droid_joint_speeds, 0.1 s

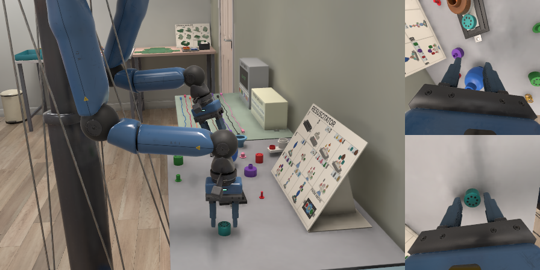R joints -13 1 86 0 -86 -92, 425 -135 36, 0 0 -100, -96 -27 0, 47. L joints -1 -34 130 0 -76 84, 306 215 148, 35 0 -94, -93 12 -34, 48. Torso joints 816. Base. Camera 688 -1073 623, -30 89 -33, 95 31 -3

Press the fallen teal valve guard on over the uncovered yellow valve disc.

[-0.01, 0.01, -0.21, 0.00, 0.20, 0.01, 0.50, 0.00, -0.01, 0.00, 0.00, 0.00, 0.00, 0.49, 0.000, 0.000, 0.000, 0.00]
